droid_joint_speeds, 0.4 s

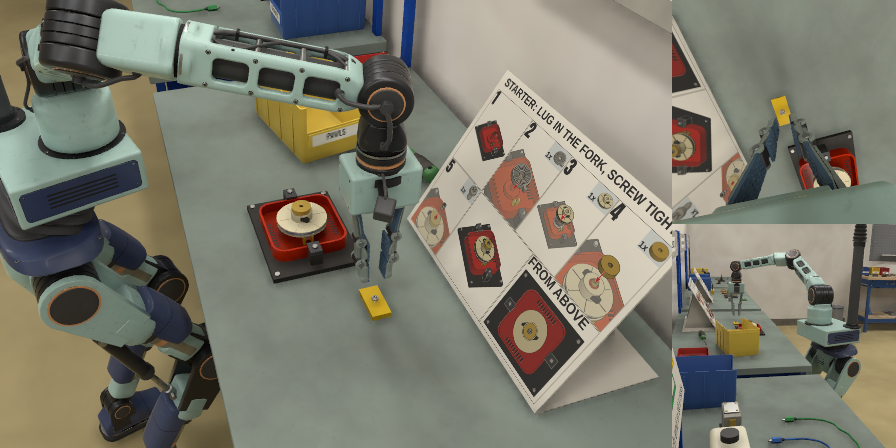R joints 100 61 67 76 -55 78 -106, 282 -535 79, 0 1 -100, -95 30 0, 22. Torso joints 328. Base. Camera -156 -1090 729, 43 65 -63, 83 -55 0

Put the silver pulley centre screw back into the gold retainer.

[-0.02, 0.05, -0.04, -0.03, -0.02, -0.04, -0.01, 0.84, 0.000, 0.000, 0.000, 0.000]
